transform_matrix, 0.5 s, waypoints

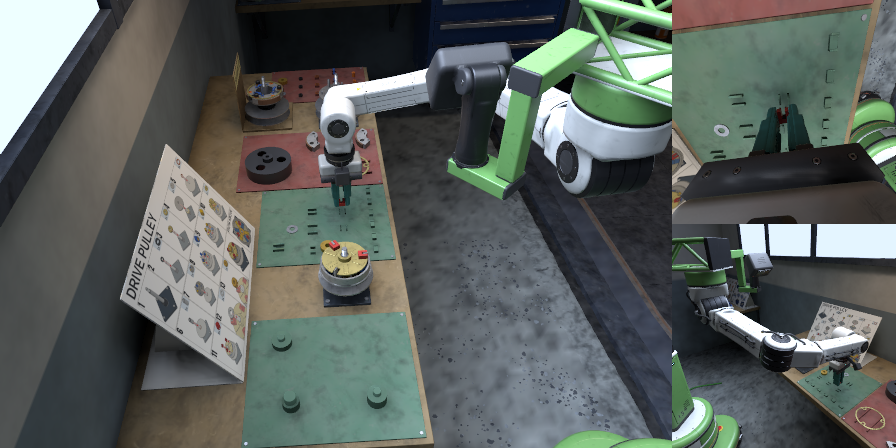R 852 64 50, 0 0 -100, -60 -80 0, 15. Base. Camera 109 757 914, 54 -49 -68, -70 -72 -4
matrix: 0.799 -0.601 0.004 0.852 -0.601 -0.799 -0.003 0.064 0.005 0.000 -1.000 0.050; gripper: 0.015
base: 0.000 0.000 0.000

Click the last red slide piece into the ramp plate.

matrix: 0.968 0.250 0.005 0.787 0.250 -0.968 0.000 0.133 0.005 0.001 -1.000 0.116; gripper: 0.008
